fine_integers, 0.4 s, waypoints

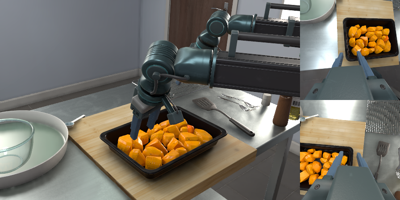R 658 -371 184, 36 -26 -90, -68 -73 -6, 44. L 761 -17 185, 18 -41 -90, -67 -72 19, 44. Camera 686 668 599, 8 -90 -43, -99 -10 3
65763,-37132,18450,27446,-11010,6687,4398,76067,-1739,18487,25998,-9662,4525,4401

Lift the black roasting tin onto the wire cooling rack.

65698,-37169,10859,27338,-10964,6956,4398,76105,-1697,10924,25814,-9594,4714,4401
